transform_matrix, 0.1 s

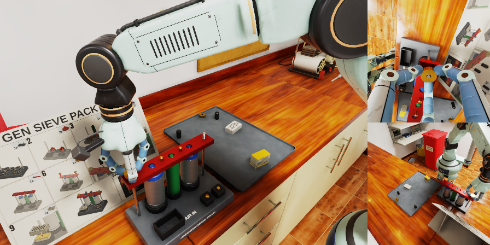R 456 386 197, 0 -1 -100, 94 -35 0, 24, tips 0 -20 146, 17 10 146, -18 10 146. Base. Camera 98 545 570, 62 -56 -55, -68 -73 -2
matrix: 0.348 0.937 -0.002 0.456 0.937 -0.348 -0.006 0.386 -0.006 0.001 -1.000 0.197; gripper: 0.024; thumb: 0.000 -0.020 0.146; index: 0.017 0.010 0.146; middle: -0.018 0.010 0.146
base: 0.000 0.000 0.000

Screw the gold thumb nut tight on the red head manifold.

matrix: 0.741 0.671 0.004 0.455 0.671 -0.741 -0.009 0.386 -0.003 0.009 -1.000 0.197; gripper: 0.009; thumb: 0.000 -0.008 0.140; index: 0.002 0.001 0.138; middle: -0.002 0.000 0.138
